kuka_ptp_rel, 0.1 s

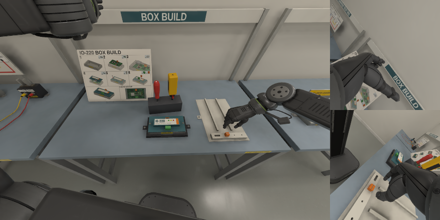R joints 92 64 -98 101 125 -69 -73, 454 -231 79, 1 0 -100, -19 98 0, 23, tips 13 15 104, 12 64 106, 5 36 62, -9 33 56, -18 32 51. L joints 157 56 -127 124 -139 72 0, 544 244 483, 93 -37 -1, -37 -93 4, 81, tips 13 10 103, 18 -89 104, 3 -89 105, -11 -90 102, -24 -88 86. Torso joints 677. Base. Camera 131 13 496, 66 11 -74, 17 -99 0

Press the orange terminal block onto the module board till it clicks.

R: PTP_REL {A1 -0.06, A2 0.00, A3 0.01, A4 0.04, A5 -0.03, A6 0.05, A7 0.01}
R: GRIP(22.6)
